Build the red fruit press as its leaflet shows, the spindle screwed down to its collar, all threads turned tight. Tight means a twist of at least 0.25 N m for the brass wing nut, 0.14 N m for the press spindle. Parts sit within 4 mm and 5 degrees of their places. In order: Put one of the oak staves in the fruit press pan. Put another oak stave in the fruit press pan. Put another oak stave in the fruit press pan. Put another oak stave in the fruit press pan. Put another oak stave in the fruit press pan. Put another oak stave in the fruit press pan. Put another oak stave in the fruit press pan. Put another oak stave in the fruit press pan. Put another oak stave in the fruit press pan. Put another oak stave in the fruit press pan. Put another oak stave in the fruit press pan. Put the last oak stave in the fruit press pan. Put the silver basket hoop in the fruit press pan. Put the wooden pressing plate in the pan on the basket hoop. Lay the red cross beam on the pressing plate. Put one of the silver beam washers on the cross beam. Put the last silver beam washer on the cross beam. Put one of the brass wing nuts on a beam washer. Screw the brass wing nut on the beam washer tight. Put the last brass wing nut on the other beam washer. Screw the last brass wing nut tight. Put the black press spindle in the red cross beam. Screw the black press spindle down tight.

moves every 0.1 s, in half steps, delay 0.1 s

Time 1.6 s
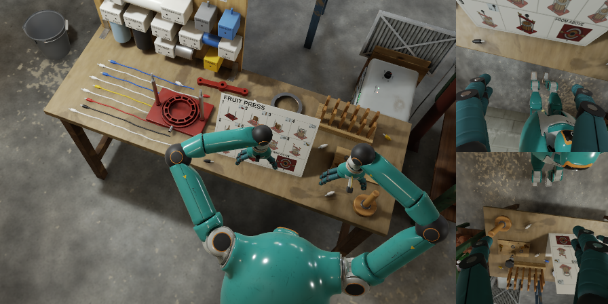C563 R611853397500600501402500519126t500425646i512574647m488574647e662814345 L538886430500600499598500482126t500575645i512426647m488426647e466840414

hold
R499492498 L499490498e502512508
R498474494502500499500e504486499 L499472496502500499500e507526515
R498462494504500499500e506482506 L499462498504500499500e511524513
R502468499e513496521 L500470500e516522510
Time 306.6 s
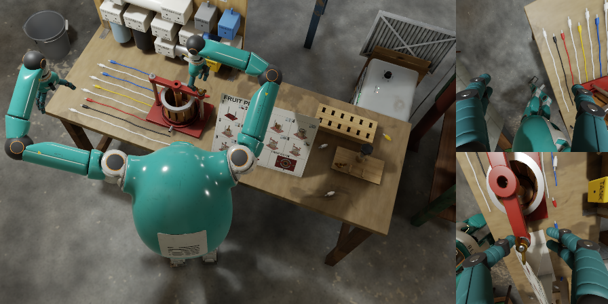C563 R481873520500600500552500585050t500464646i512531647m488531646e548832493 L341864488500600501572499570126t500575645i512426647m488426647e329837422

R549500523t500503500
R552500499t500504499
R548500475t500505499
R530500457t500504499
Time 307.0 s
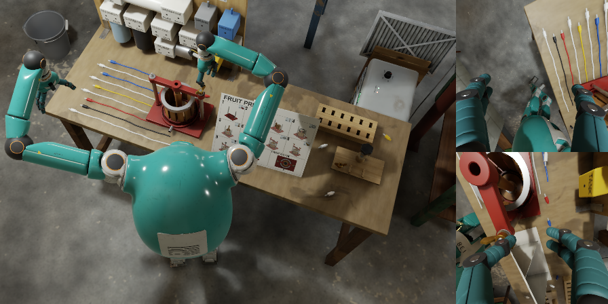C563 R490873522500600500553500585048t500466646i512531647m488531646e554833491 L341864488500600501572499570126t500575645i512426647m488426647e329838422

R509502447t500502500
R483502449e501488494
R462500462e478484504
R448500485t500497501
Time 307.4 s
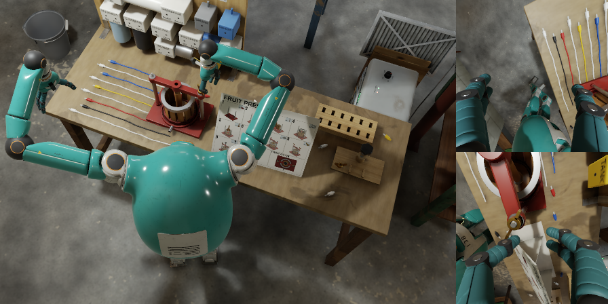C563 R490873512500600500553500585042t500472645i512531647m488531646e559831488 L342864488500600501572500570126t500575645i512426647m488426647e329838422

R447500509t500496501
R459502532t500495501
R477500547
R501500552t500498500
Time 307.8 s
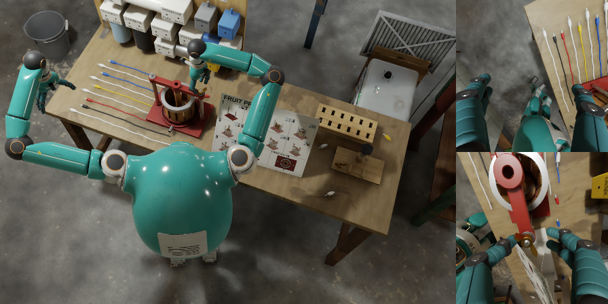C563 R480873516500600500552500585048t500466646i512531647m488531646e549831493 L341864488500600501572499570126t500575645i512426647m488426647e329838422

R523502548
R543502530t500502499
R553500509
R551500483t500505499
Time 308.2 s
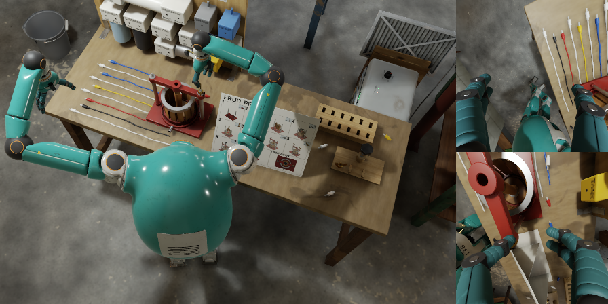C563 R486874523500600500553500585050t500464646i512531647m488531646e551833493 L341864488500600501572499570126t500575645i512426647m488426647e329838422

R538500462
R517500450t500504500e530490479
R493502446t500501500e513486487
R470502457
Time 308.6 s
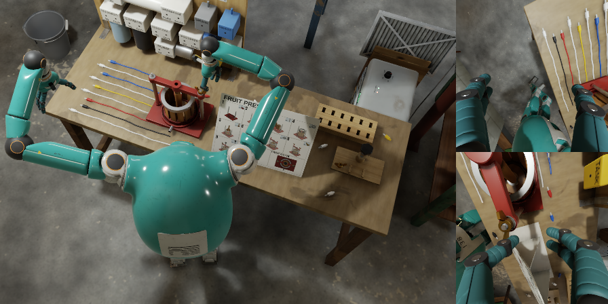C563 R492873515500600501553500585043t500471645i512531647m488531646e559832488 L342863488500600501572499570126t500575645i512426647m488426647e329837422

R453502475t500497501
R448498503t500496501
R456500525t500495501
R476502541
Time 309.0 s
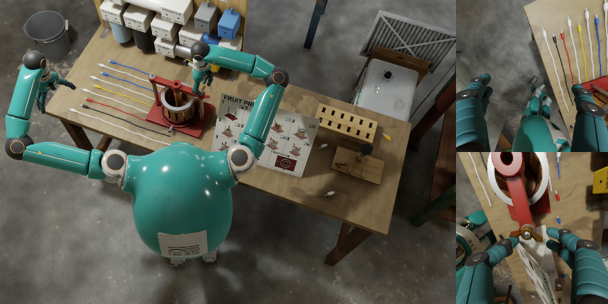C563 R483874512500600500552500585044t500470645i512531647m488531646e554830490 L342864488500600501572499570126t500575645i512426647m488426647e329838422

R492502541t500497500
R503506510
R507510473i500496500m500497501
R506512459i500495500m500496501
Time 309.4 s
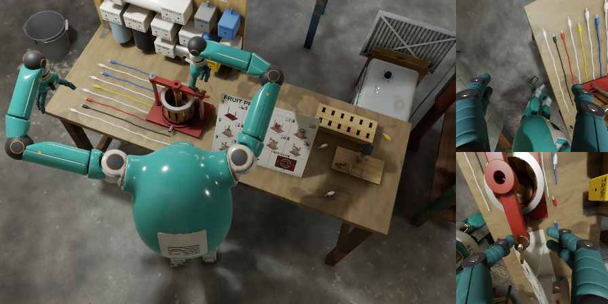C563 R482875516500600500552500585049t500465646i512531647m488531646e550832493 L341864488500600501572499570126t500575645i512426647m488426647e329838422

R505512465m500496500
R502508480t500505499
R501504494t500515497i500492498m500491498
Rt500505500i500499500m500499500
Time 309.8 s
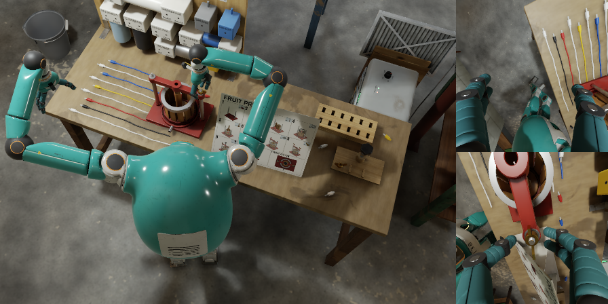C563 R482877510500600500552500585039t500470645i512525646m488526646e553832492 L342864488500600501572499570126t500575645i512426647m488426647e329838422

hold
Rt500500501i500498501m500498501
Rt500504501i500496501
Rm500495500
Rt500505500i500495500m500495500
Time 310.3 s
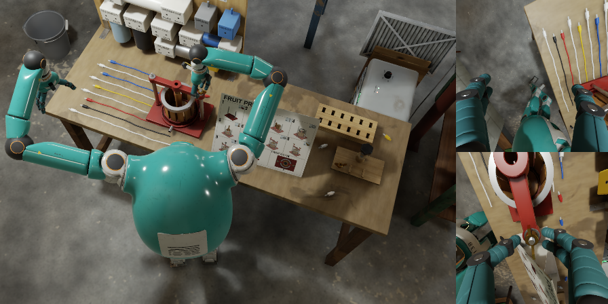C563 R482877510500600500552500585032t500474645i512522647m488523647e553832492 L342864488500600501572499570126t500575645i512426647m488426647e329838422

Rt500505500i500494500m500495500
Rt500506500i500494500m500495500
Rt500505500i500494500m500495500
Rt500503500i500494500m500495500
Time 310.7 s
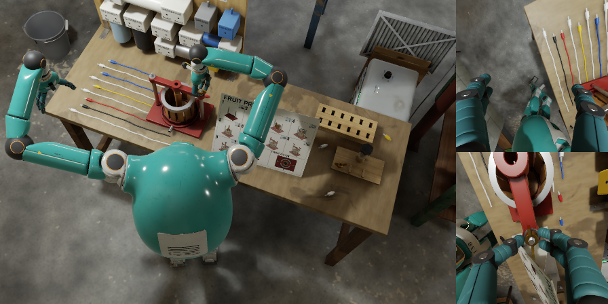C563 R482877510500600500552500585020t500480646i512516647m488518647e553832492 L342864488500600501572499570126t500575645i512426647m488426647e329838422

Rt500500499i500494500m500495500
Ri500499500m500495500
Rm500495500
Rt500508498i500494498m500496499
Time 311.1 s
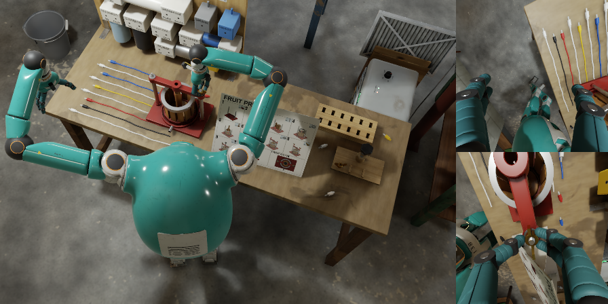C563 R482877510500600500552500585016t500480645i512513648m488513647e553832492 L342864488500600501572499570126t500575645i512426647m488426647e329838422

Rt500519493i500486494m500490495
Rt500523490i500482492m500486493
R500500500500504500500m500486493
R500500500500524500500t500523489i500480491m500485493
R500500500500548500500t500525487i500478489m500483491e499488494
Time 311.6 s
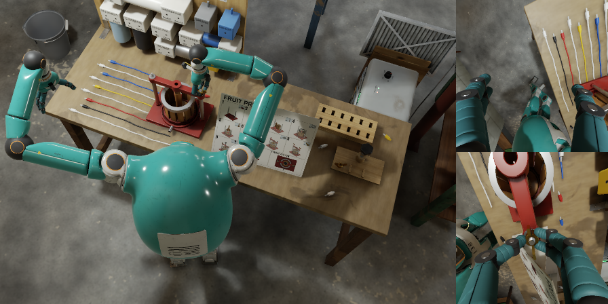C563 R482877510500600500553500585011t500483645i512512647m488511646e553832492 L342864488500600501572499570126t500575645i512426647m488426647e329838422

R500500500500574500500t500526487i500478489m500482491
R500500500500594500500t500527486i500478489m500480490
R500500500500602500500e497478490
R500500500500604500500
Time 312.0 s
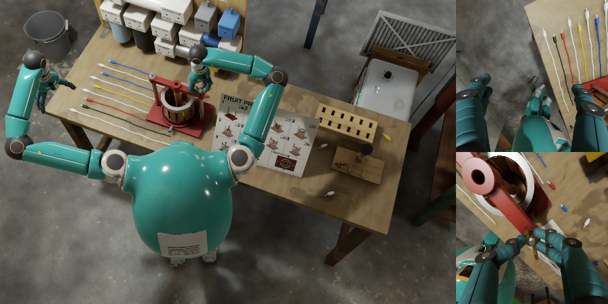C563 R482877510500600500589500547010t500484645i512510646m488511646e553829490 L342864488500600501572499570126t500575645i512426647m488426647e329837422

R500500500500606500500
R500500500500604498500e495476488
R500500500500604498500
R500500500500604500500
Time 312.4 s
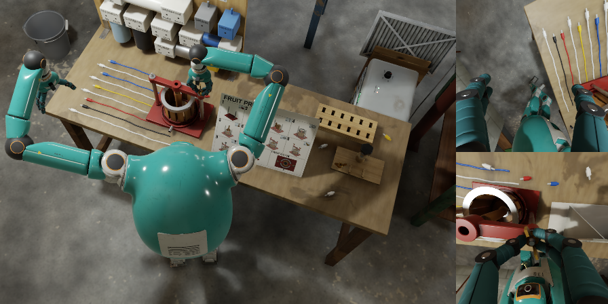C563 R482877510500600500592500461009t500484645i512510646m488511646e552823487 L342863488500600501572499570126t500575645i512426647m488426647e329837421

R500500500500604500500
R500500500502604500500e497474486
R498500498502606498500 Le498504500
R498500498500602498500i500482491m500477489
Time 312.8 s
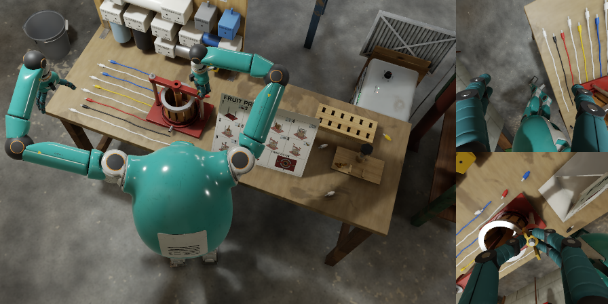C563 R483877510500600500538500407010t500484645i512508646m488513646e552818484 L342863488500600501572499570126t500575645i512426647m488426647e329837422

R498500498500586500500
R496500498502566500500i500485492e497482488
R492502499502536500500t500526486i500493496m500472486
R492502501500514500500t500524487i500495497m500471486
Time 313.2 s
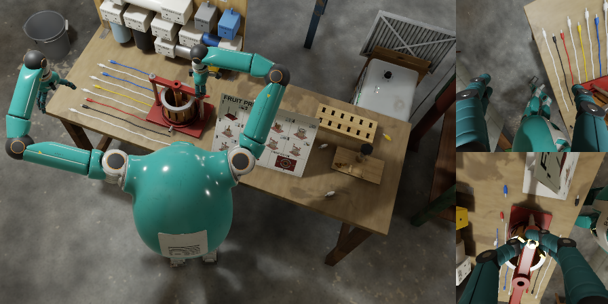C563 R483877510500600500483500402004t500485644i512495640m488516647e552816482 L342863488500600501572500570126t500575645i512426647m488426647e329838422

R492502501
hold
Rt500519491i500496498m500478491
Rt500507497i500499499m500492497
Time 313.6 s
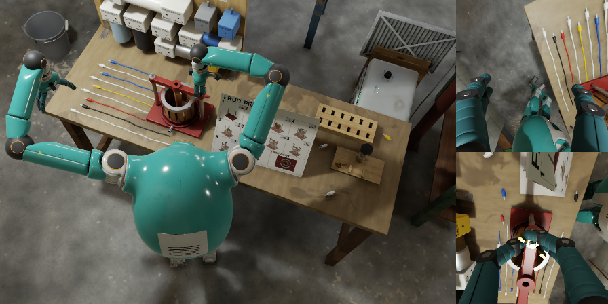C563 R483877510500600499481499402004t500485644i512495640m488516647e552816482 L342864488500600501572500570126t500575645i512426647m488426647e329838422

Rt500499500i500501500m500501500
Rt500498500i500502500m500502500
Rt500497500i500504501m500503500
Rt500496500i500506501m500504500
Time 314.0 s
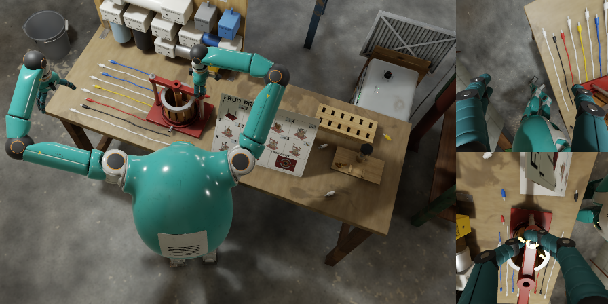C563 R483877510500600499479500402008t500482645i512496639m488518647e552816482 L342864488500600501572500570126t500575645i512426647m488426647e329838422

Rt500487500i500521505m500512499
Rt500485500i500535507m500513499
Rt500491501i500540508m500509500
Rt500498501i500543508m500502500
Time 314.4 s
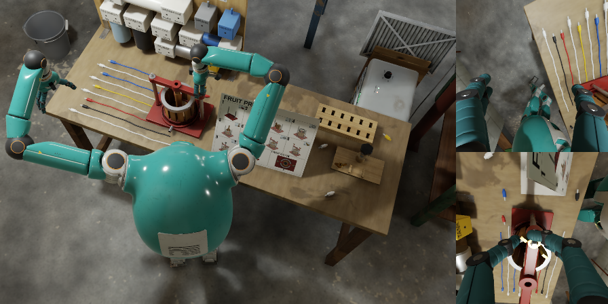C563 R484877511500600500479500402029t500470645i512503638m488529646e552816482 L342863488500600501572500570126t500575645i512426647m488426647e329838422

R489500493i500546506
R498478498i500509501m500498500
R502458502t500501500i500492501
R513448509i500485501
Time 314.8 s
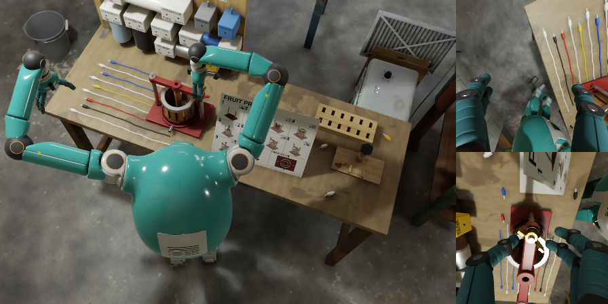C563 R482874510500600500480500402049t500470646i512542646m488529647e551815482 L341864488500600501572499570126t500575645i512426647m488426647e329838422

R526448516i500489500
R553466531
R581488546
R596504551e553520483
